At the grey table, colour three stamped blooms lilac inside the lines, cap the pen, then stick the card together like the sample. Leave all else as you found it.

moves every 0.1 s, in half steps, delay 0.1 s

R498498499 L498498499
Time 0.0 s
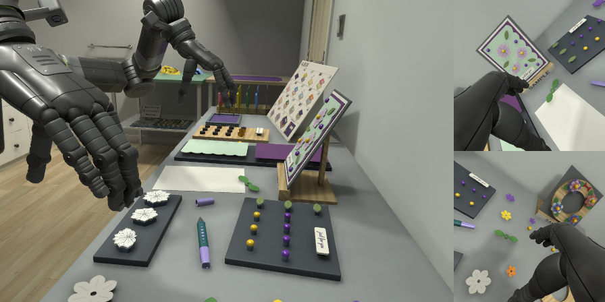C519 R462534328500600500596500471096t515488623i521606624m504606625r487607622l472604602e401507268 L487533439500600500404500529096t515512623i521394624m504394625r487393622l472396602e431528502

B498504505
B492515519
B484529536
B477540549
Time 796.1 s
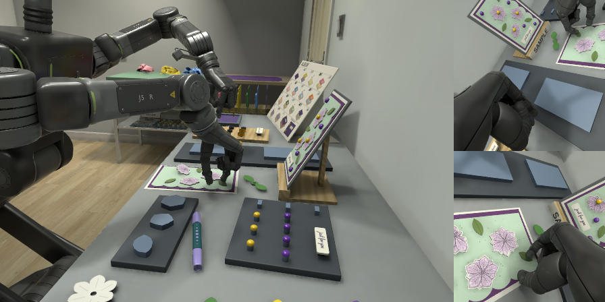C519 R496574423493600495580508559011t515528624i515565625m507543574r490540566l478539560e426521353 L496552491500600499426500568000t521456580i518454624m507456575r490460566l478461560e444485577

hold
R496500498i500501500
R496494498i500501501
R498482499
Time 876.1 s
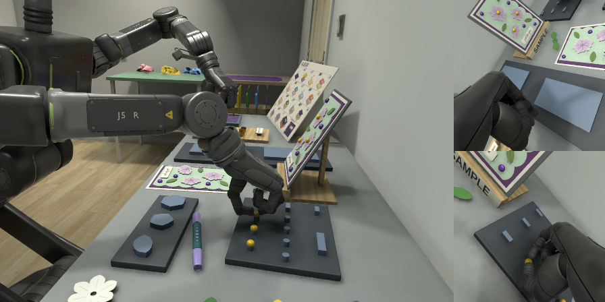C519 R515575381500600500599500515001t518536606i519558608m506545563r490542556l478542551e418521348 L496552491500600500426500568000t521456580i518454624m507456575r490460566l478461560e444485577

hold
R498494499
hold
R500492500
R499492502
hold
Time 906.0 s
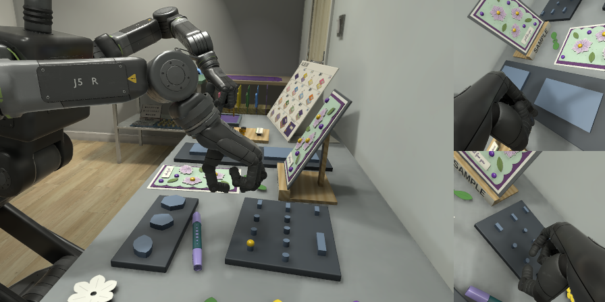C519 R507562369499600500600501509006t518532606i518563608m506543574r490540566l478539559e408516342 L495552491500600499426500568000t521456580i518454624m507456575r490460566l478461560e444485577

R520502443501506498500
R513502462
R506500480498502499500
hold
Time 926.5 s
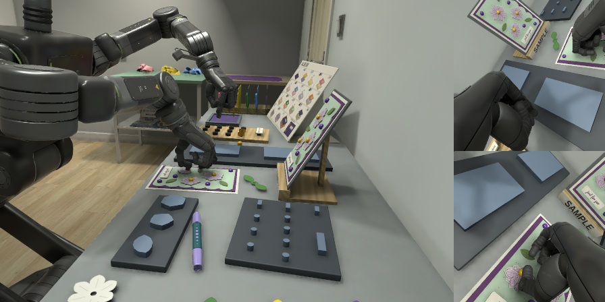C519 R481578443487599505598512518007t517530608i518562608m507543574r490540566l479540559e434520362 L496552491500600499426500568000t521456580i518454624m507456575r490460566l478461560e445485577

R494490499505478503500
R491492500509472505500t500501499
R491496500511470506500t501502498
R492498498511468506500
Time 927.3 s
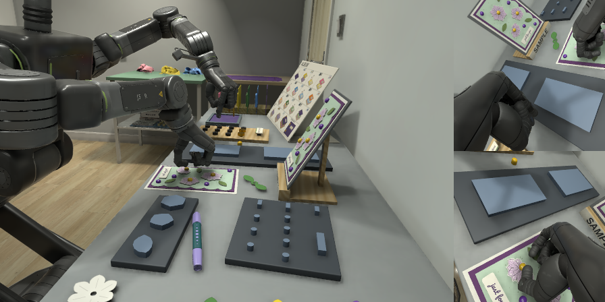C519 R478577444478597509584514553006t518531607i518562608m507543574r490540566l479540559e429522357 L496552491500600499426500568000t521456580i518454624m507456575r490460566l478461560e444485577

R493504501e500498500
R495504502500498500500
R495502502
R494500499
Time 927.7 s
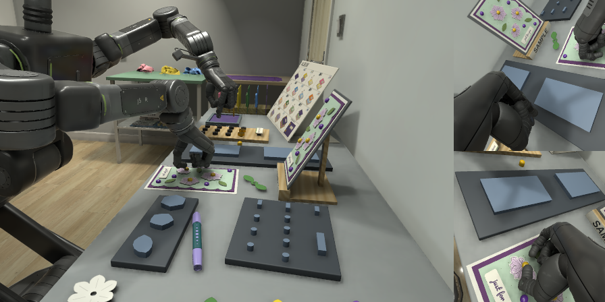C519 R477578444477597509582514556005t518532607i518562608m507543574r490540566l479540559e429522357 L496552491500600499426500568000t521456580i518454624m507456575r490460566l478461560e444485577

R493500496
hold
R495498497
R495498497
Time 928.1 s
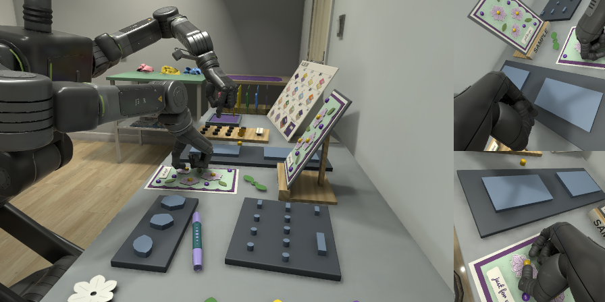C519 R476578443477597509582514556005t518532607i518562608m507543574r490540566l479540559e429522356 L496552491500600499426500568000t521456580i518454624m507456575r490460566l478461560e444485577

R495498497
R495498497
hold
hold
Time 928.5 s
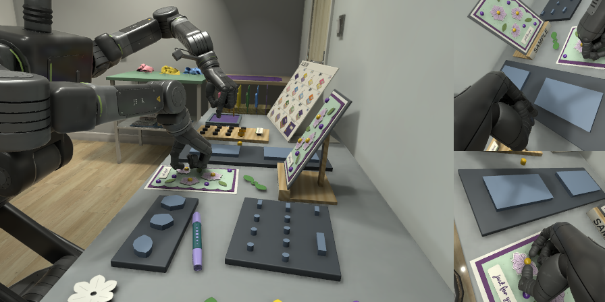C519 R476578443477597509582514556005t518532607i518562608m507543574r490540566l479540559e428522356 L496552491500600499426500568000t521456580i518454624m507456575r490460566l478461560e444485577

hold
hold
R498496499
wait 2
R496496500
R495496497
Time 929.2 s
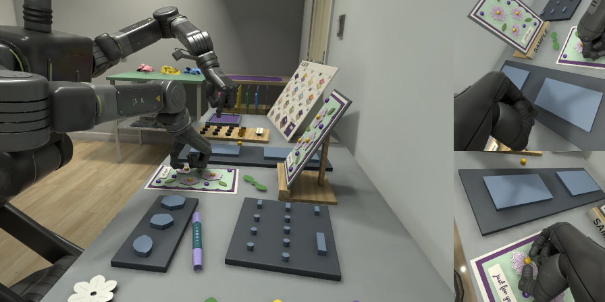C519 R475578443477597509582514556005t518532607i518562608m507543574r490540566l479540559e428522355 L496552491500600499426500568000t521456580i518454624m507456575r490460566l478461560e444485577

R495496497
R495498497
R495498497
R495498497
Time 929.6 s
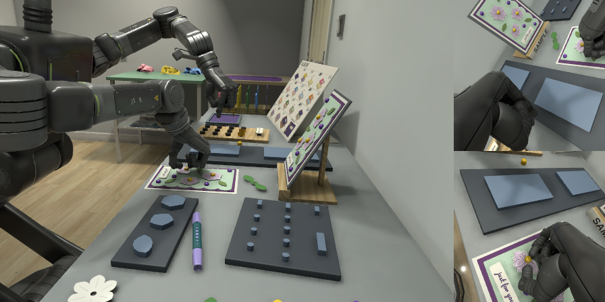C519 R475578442477597509582514556005t518532607i518562608m507543574r490540566l479540559e427522355 L496552491500600499426500568000t521456580i518454624m507456575r490460566l478461560e444485577

R495498497
hold
hold
hold
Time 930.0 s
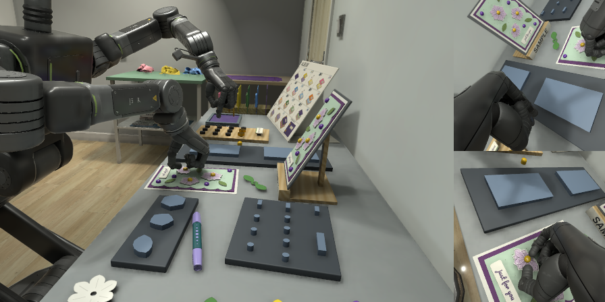C519 R474578442477597509582514555005t518532607i518562608m507543574r490540566l479540559e427522354 L496552491500600499426500568000t521456580i518454624m507456575r490460566l478461560e444485577

hold
hold
hold
hold
R500496500
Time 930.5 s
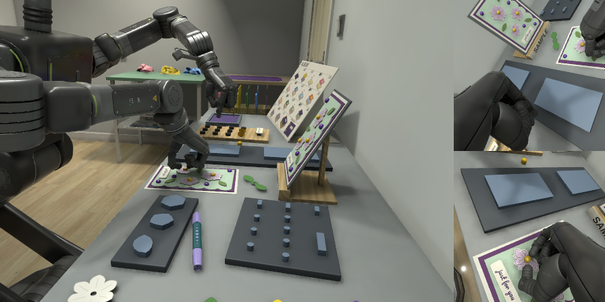C519 R474578442477597509582514556005t518532607i518562608m507543574r490540566l479540559e427522354 L496552491500600499426500568000t521456580i518454624m507456575r490460566l478461560e444485577

R502494501
R502490501
R502488496498504499500
R503488490497508496500
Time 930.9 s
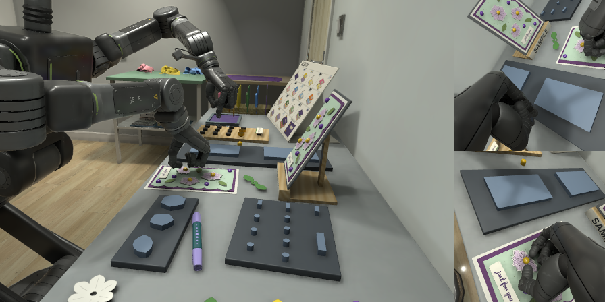C519 R475576441478597509583514554005t518532607i518562608m507543574r490540566l479540559e427521355 L496552491500600499426500568000t521456580i518454624m507456575r490460566l478461560e444485577

R504488479496514491500
R505492469491520486500
R508496459489526483500
R510498455489530483500
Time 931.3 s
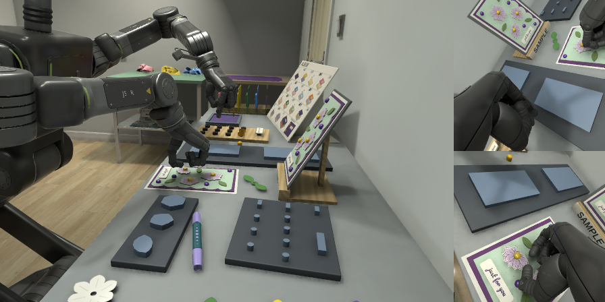C519 R477575436487599507590509543005t518532607i518562608m507543574r490540566l479540559e424520352 L495552491500600499426500568000t521456580i518454624m507456575r490460566l478461560e444485577

R509500457489528483500
R508502463490524484500
R506506471493520487500
R503508481495514493500
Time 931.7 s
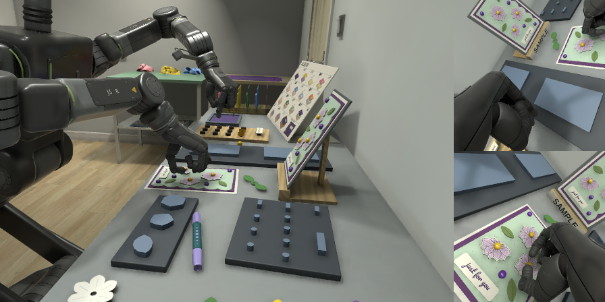C519 R479576428498600502597501526005t518532607i518562608m507543574r490540566l479540559e421521350 L496552491500600499426500568000t521456580i518454624m507456575r490460566l478461560e444485577

R500510491
R499508497e502498501
R499508502498500499500
R499504502
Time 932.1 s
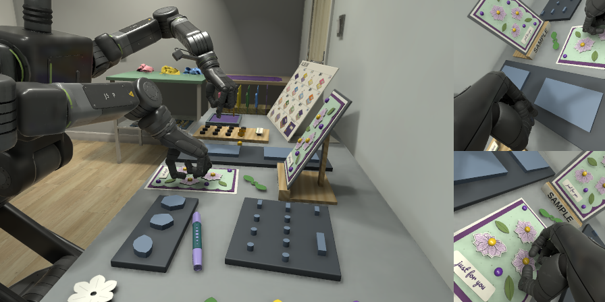C519 R480578426500600500597500523005t518532607i518562608m507543574r490540566l479540559e421521350 L496552491500600499426500568000t521456580i518454624m507456575r490460566l478461560e445485577

hold
R498500499
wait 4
R499498502
R502498501
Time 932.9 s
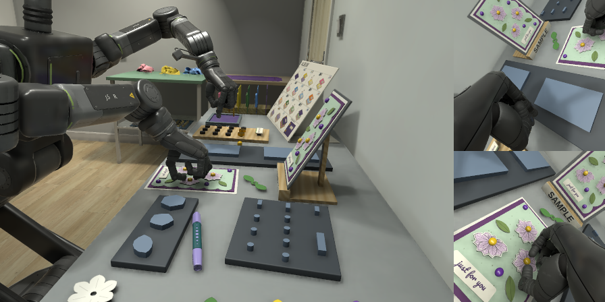C519 R480579427500600500597500523005t518532607i518562608m507543574r490540566l479540559e421522350 L496552491500600499426500568000t521456580i518454624m507456575r490460566l478461560e444485577

R504498502
R504498502
R504498502
hold
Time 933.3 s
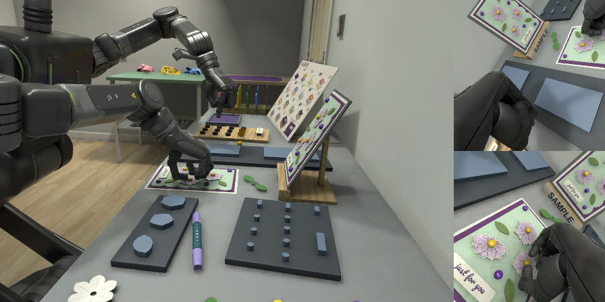C519 R481579427500600500597500523005t518532607i518562608m507543574r490540566l479540559e422522350 L496552491500600499426500568000t521456580i518454624m507456575r490460566l478461560e444485577

R502498501
R502498501
hold
hold
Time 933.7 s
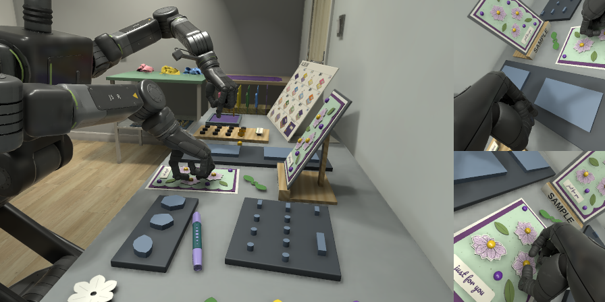C519 R481579427500600500597500523005t518532607i518562608m507543574r490540566l479540559e422522351 L496552491500600499426500568000t521456580i518454624m507456575r490460566l478461560e444485577

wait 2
R497496501
R496492500
R495488502
R497486510501500503500
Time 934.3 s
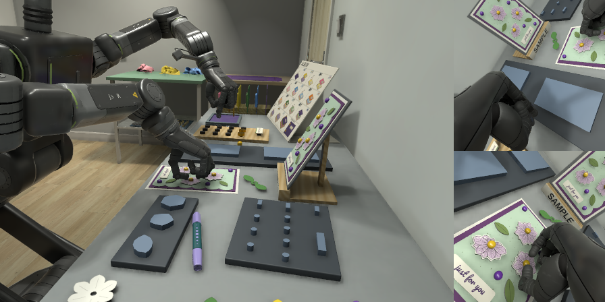C519 R481578427500600500597500523005t518532607i518562608m507543574r490540566l479540559e422521350 L496552491500600499426500568000t521456580i518454624m507456575r490460566l478461560e444485577

R498486521503500504500
R499486538504500509500
R497490550505500512500
R497494553505500512500
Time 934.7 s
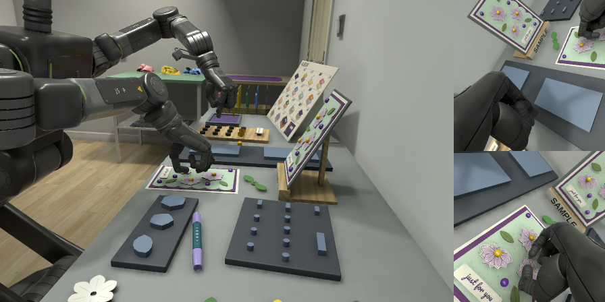C519 R481576434494600502597505523005t518532607i518562608m507543574r490540566l479540559e427521355 L496552491500600499426500568000t521456580i518454624m507456575r490460566l478461560e444485577

R498500548503500511500e535496532
R496502538503500508500e528496528
R496504525502500505500
R494506512
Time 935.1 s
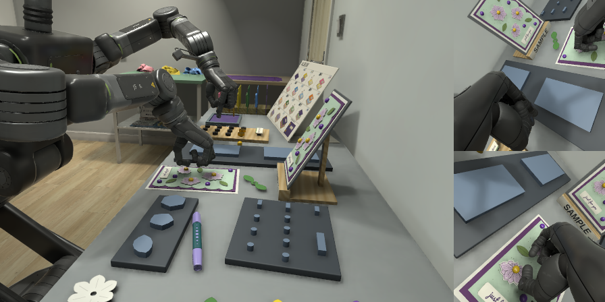C519 R480576442488599504597511523005t518532607i518562608m507543574r490540566l479540559e433520360 L496552491500600499426500568000t521456580i518454624m507456575r490460566l478461560e444485577

R494508503502500501500
R496508500
R496508500
R496506500
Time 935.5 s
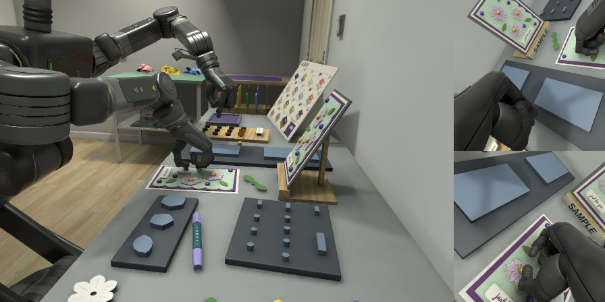C519 R479578443488599505597511523005t517532607i518562608m507543574r490540566l479540559e433521360 L495552491500600499426500568000t521456580i518454624m507456575r490460566l478461560e444485577

R496506500
hold
hold
hold
